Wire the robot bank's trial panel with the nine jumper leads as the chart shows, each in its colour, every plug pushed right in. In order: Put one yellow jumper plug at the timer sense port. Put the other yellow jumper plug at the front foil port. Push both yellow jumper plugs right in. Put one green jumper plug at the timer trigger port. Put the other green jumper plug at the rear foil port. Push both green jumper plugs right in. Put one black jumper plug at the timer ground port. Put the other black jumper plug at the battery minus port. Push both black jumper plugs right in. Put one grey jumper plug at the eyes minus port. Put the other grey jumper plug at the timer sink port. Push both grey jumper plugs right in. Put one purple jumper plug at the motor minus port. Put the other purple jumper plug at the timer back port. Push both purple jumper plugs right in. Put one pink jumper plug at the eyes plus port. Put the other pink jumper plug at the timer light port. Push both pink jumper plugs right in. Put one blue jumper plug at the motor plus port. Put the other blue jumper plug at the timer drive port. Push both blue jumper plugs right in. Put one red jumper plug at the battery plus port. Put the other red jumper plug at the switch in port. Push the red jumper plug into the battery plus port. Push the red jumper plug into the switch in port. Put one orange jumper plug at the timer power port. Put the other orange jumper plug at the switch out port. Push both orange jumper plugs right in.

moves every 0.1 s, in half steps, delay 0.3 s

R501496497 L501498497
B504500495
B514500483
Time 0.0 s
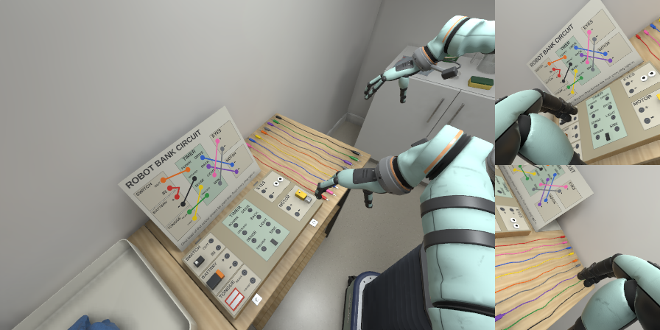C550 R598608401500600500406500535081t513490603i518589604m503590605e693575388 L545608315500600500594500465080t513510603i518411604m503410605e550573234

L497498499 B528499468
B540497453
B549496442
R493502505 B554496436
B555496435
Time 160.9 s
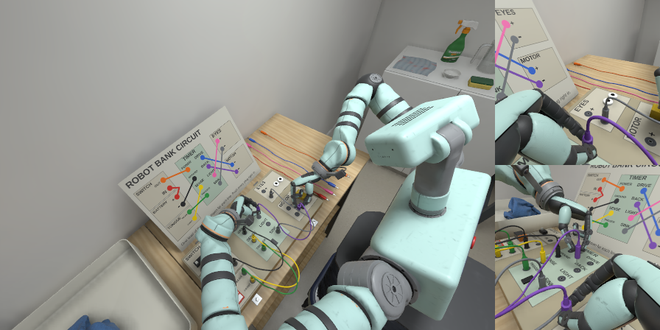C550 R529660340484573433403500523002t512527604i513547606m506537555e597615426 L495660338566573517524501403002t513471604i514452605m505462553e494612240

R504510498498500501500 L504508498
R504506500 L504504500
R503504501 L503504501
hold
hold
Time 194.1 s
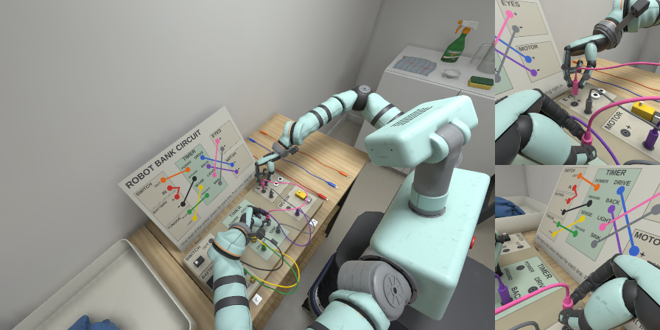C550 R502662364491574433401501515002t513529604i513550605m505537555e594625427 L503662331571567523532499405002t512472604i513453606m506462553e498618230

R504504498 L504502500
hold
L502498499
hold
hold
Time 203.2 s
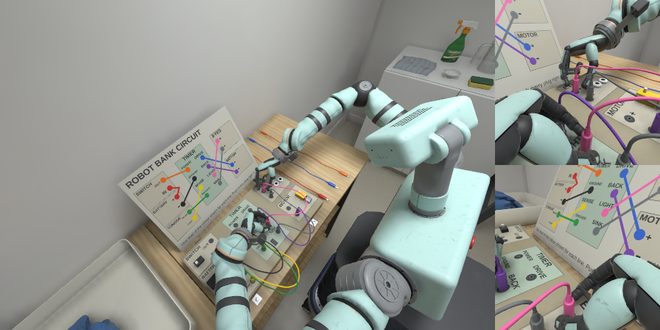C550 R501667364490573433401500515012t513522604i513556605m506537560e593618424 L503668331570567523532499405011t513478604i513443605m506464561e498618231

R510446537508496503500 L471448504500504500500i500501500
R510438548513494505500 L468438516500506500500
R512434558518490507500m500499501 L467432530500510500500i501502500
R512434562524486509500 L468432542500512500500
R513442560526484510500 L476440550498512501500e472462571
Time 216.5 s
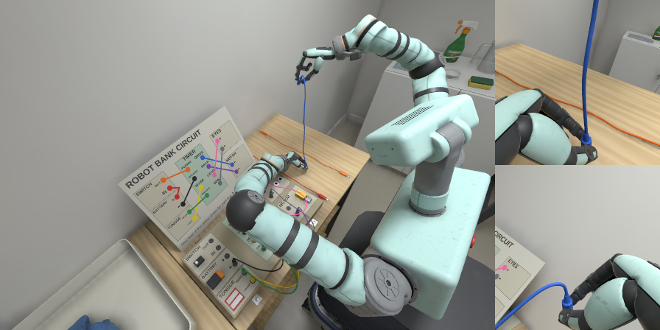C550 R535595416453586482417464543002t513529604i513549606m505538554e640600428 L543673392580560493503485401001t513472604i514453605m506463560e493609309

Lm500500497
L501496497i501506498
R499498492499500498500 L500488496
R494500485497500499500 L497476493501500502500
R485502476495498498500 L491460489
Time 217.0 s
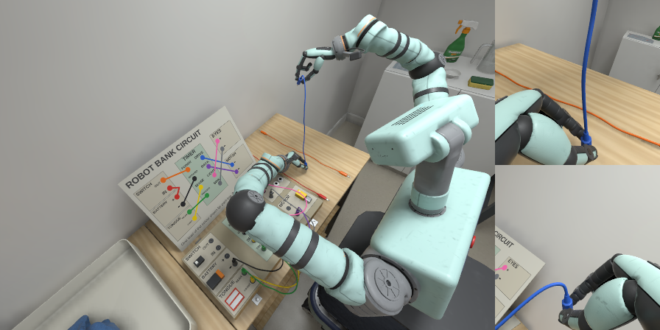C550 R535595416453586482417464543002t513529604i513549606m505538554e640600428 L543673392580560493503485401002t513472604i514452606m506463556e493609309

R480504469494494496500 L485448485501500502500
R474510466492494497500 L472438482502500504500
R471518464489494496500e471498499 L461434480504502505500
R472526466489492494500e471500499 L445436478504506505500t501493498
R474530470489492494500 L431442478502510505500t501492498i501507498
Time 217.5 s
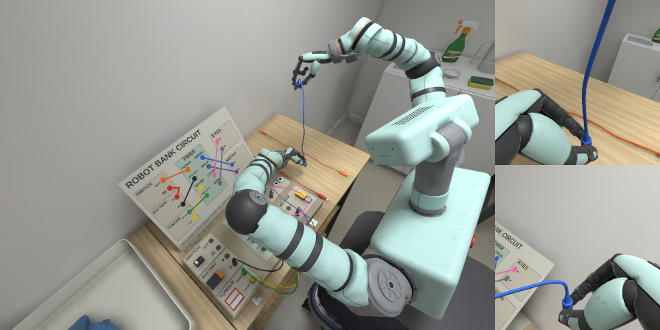C550 R532596411456587477415468542002t513529604i513549606m505538554e636599428 L540664390579561493503485401002t513473605i514452605m506463555e493603305

R475532472487492495500 L425444478505512507500t501490497i501508497m500500499
R476534469487492495500 L424446476505512507500t501489497i501510497m500499498
R479538461489492496500 L428454470502508505500t502489496i502511496
R483542451489492496500 L430464465502506505500t502488496i502512496
R485544441487492495500 L433476457504502505500m500500499
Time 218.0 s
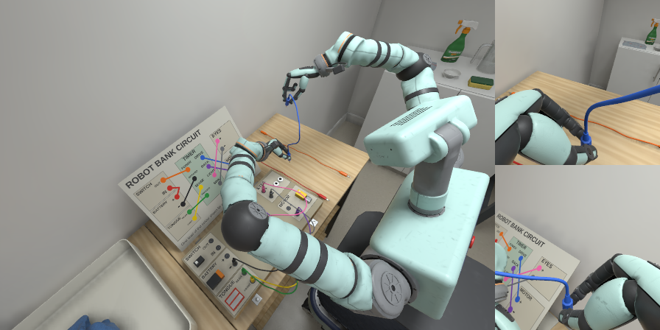C550 R523606401463585463410478539002t513529604i513549606m505538554e628600428 L521647384574566490496490401002t513472604i513452606m506463554e493597294

R487548431487492495500 L436486454504498505500i502512495
R489550424489492494500 L437492451504498505500t501490497i502510496
R492552421489492494500 L440494448504496505500t501489497i502511496
R493552420489492496500 L443496449504494505500t501490497i502510497
R496550421489492496500 L449496448502494505500t501491497i501509497
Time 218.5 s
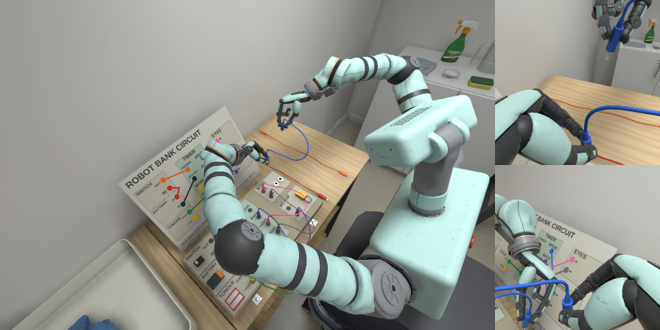C550 R519618386469582452407486534002t513529604i513549606m505538554e622602429 L503641374571570492496493400002t513472604i513453605m506462553e491597286

R505550421487492495500e465506494 L463498446502492505500t501493498i501508497
R514548422487492495500 L479502442504488505500t501494498i501507497
R522548425489492496500t502507498i501493498m500500501 L494506441504486505500t501495498i501505498m500501501
R525550432489492496500t502506498i501494498 L503512442502484505500m500501502e504520429
R522554447491494495500 L505522452502484504500t501493498i501506498
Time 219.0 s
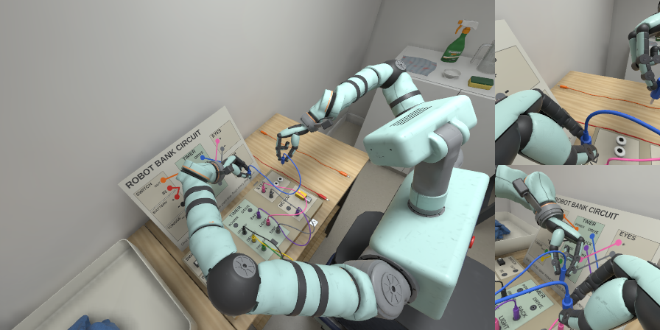C550 R519633364478578441404494528002t513529604i513549606m505538554e612604427 L490641360569573500503497400002t513472604i513452606m506462553e489599272

R517560460494496496500 L504534463501484502500t501492498i501508498
R508560474 L500544476501486502500t501493498i501507498m500499499
R503558486 L499548483501488502500t500495499i500506498
R500548489 L500542489498490501500m499500500
R496534491 L499532492498494501500m500501501
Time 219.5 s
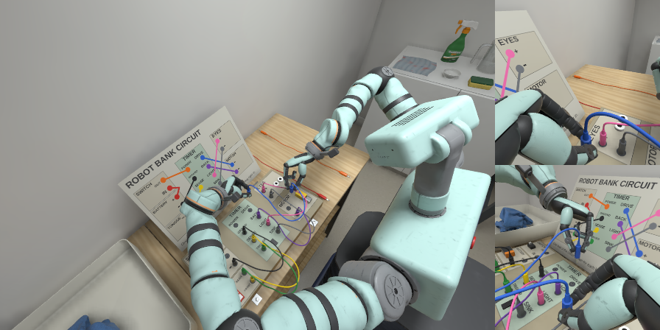C550 R524648349484574434403499523002t514529604i513549606m505538555e604608427 L489649347565575513519501402002t514472604i514452606m506463555e491604252

R497518493 L499520494
R499508494 L502508495
R500500496t499505499i501493498 L504502498
R502498499
L503496501
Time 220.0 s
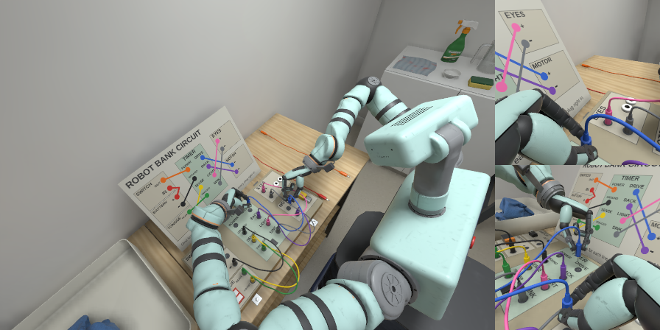C550 R522659346484574434403500523002t514529604i513549606m505538555e598617427 L488659344564575516524500403002t513473604i513452605m506463555e491608248

hold
hold
hold
hold
R504496500 L504494500
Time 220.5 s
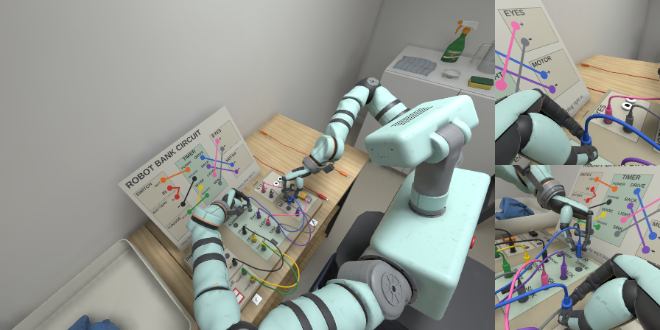C550 R522659346484574434403500523002t513528605i514549605m505538555e598618427 L488659344564575516524500403002t513473604i513452605m506463555e491608248

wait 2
R503498501
hold
R503500501499500498500 L504500500
R502506499498500496500 L504504500502500499500
R502512499498500495500 L502510499504500498500
R500516500497500493500 L502516499504498498500
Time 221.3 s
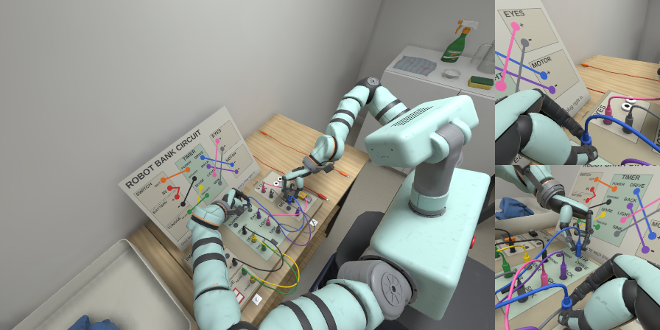C550 R522659346484574434403500523002t513528605i514549605m505538555e598617427 L488659345564575516524500403002t513473604i513452605m506463555e491608248

R500516500498500495500 L503514501
R503512501 L504510500
R504508500 L504506500
R504504498 L504504500
R502502499 L502502499
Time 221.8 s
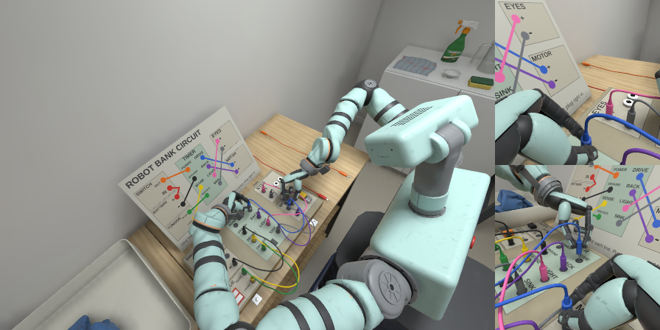C550 R522664346488573433403505523002t513528605i514549605m505538555e597620427 L488663345564574518525502403002t513473604i513452605m506463555e490610249

hold
hold
Rt501507498i501493498
Rt501509497i501491497m500500499
R504500498t501513496i502487495 L504500500t501491497i501507497
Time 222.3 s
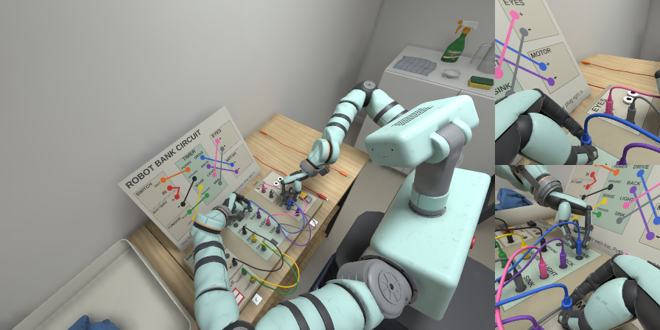C550 R522665346488573433403505523002t513528605i514549605m505538555e597621427 L488664345564574518525502403002t513473604i513452605m506463555e490610249

R504504498t502518493i503482492 L504504500498500501500t501490497i501508497m500499499
R504506500501500502500t502520492i504480491m500500499 L503506501t501489497i501509497
R503506501 L502504499t501488496i502512496
R502506499m500500499 L502504499t501486495i503514495m500500499
Rm500500499 Lt501485495i503516494
R502500499 Lt501483493i503518492
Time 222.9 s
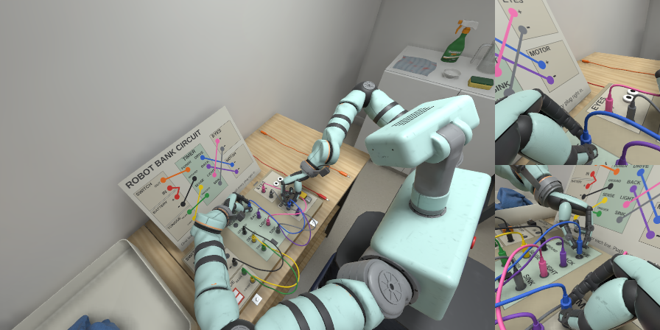C550 R522665346487573433403504523000t513530604i514548605m505538554e597622428 L488665345564574518525501403001t514471604i513452605m506462554e489610249

Lt501481493i502520491
hold
Li504519491
R502498499
R502496499 L502496499t501485494i503516493
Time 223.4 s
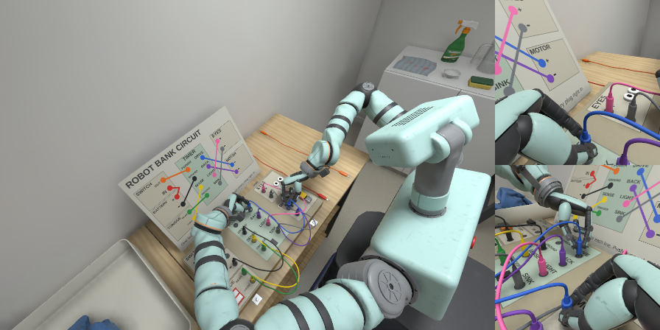C550 R522666346487573433403504523000t513530604i513548605m505538553e596622428 L488666345564574518525501403001t514471604i513453605m506462553e489610250

Rt502515495i503486494m500500501 Lt500494498i501506498
Rt501504498i501497498m500499504 Lt500501500i500499500
Rt500496500i499506500m500500506 Lt500501500i500499500
Rt500494500i499507500m500499504 Lt500501500i500498500
Rt500494500i499506500m500500502 Lt500502500i500498500
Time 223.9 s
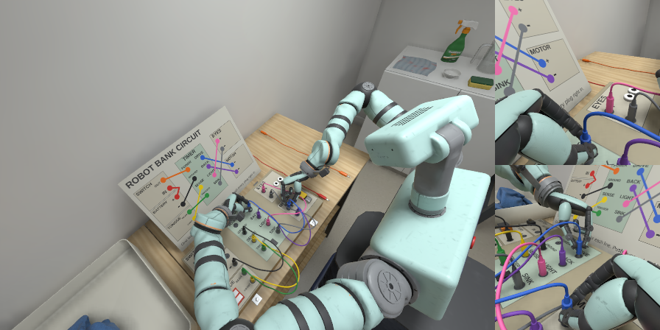C550 R522666346487573433403504523001t513529604i514548605m505538553e596622427 L488666345564574518525501403001t514471604i513452605m506462553e489610249

Rt500497500m500500502 Lt500504500i499495500m500500501
Ri499501500 Lt499504500m500500502
Rm500500502 Lt499502500m500501506
Rm500500502 Lt499500500m500501503
Lm500502504
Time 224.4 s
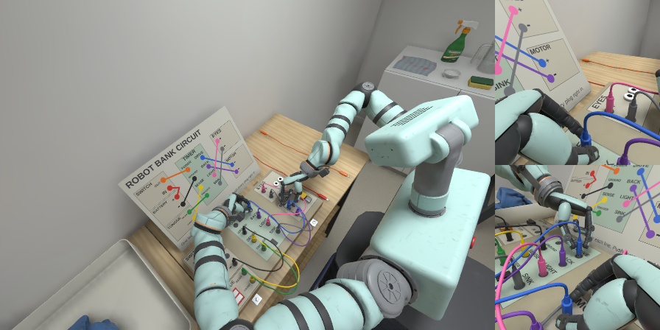C550 R522666346487573433403504523010t513523604i513555605m505537559e596622427 L488666345564574518525501403008t514475604i513447606m506462554e489610249

Rm500500502 Lm499501503
hold
Lm500500502
hold
Lm500499501
R503496497500500504500 L502494499499500498500m500499501
R505492496501500508500t500501500i500499500 L502492499498500496500t500499500i501504500m500499501
Rt500504500i501496500 L502494499498500496500t500496500i501507500
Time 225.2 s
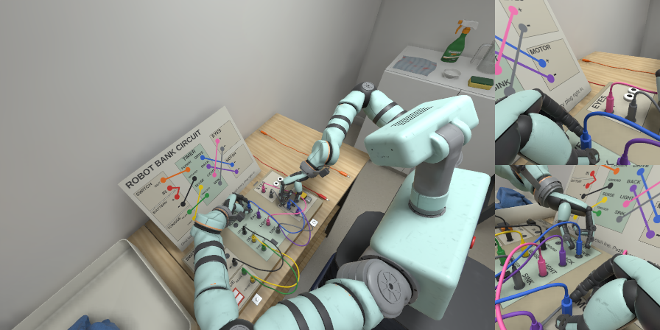C550 R522666346487573433403504523010t513523604i513555605m506537563e596622427 L488666345564574518525501403009t513476604i512445606m506465561e489610249

R504496498
R502498499501500502500t500504500i500496500 Lt499496500i500507499
Rt500503500i500496500 Lt499496500i500504500
Rt500503500i500496500 Lt500493498i501509497
Rt500499500i501496500 Lt502483494i504518492m500500498
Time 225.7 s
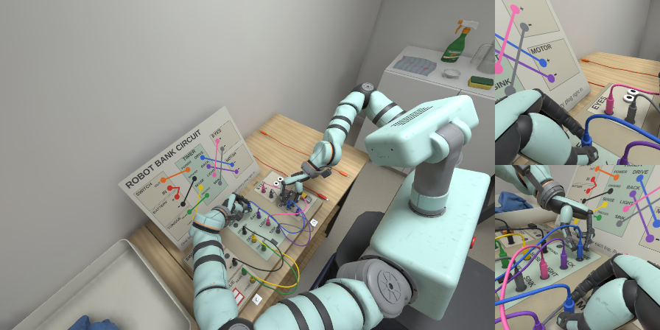C550 R522665346484573434403501523005t513526604i513552605m506537563e596623428 L488665345566573517525500403004t513473604i513451606m506464562e489610250

Rt500508498i501492497m500500499 Lt503476489i505525486m500500497
Rt501518494i503483493m500500497 Lt503476489i505523487
Rt503526489i505476488 Lt503475489i505524488m500500497
R504498498500498500500m500500497e499494498 L502496499500502500500
R502500499500484500500m500500497 L503498501500516500500m500500497
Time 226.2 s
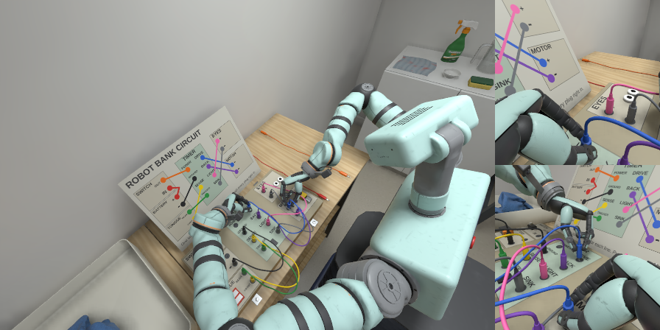C550 R522665346484573434403500523001t513528604i513548605m506537562e596623428 L488665345566573517525500403001t513472604i514454605m506463559e489610250

R502502499500474500500 L503502503500530500500
R503506501500492500500t503524489m500500497 L502504505500536500500
R504508500500520500500 L502506504500536500500m500500498e485500555
R505508498500536500500 L502506499500510500500
R505508498500540500500m500500498 L503506497500478500500
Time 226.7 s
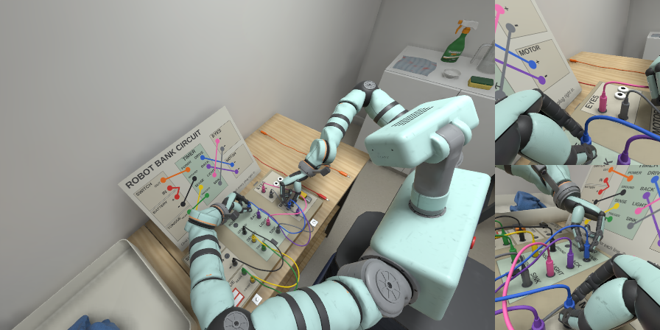C550 R522666346491573433401500513000t513530604i513548605m506537558e597621427 L488665345568573507510500401000t513472604i514454605m506463556e488611254

R507506495499540498500 L504506494500464500500m500499498
R506506493500536500500 L501506493500462500500e511510456
R501506497500510500500m500501498 L502506495498462501500
R499506498499480498500 L502504495498464501500
R498506501499464498500e521498513 L504504498500490500500
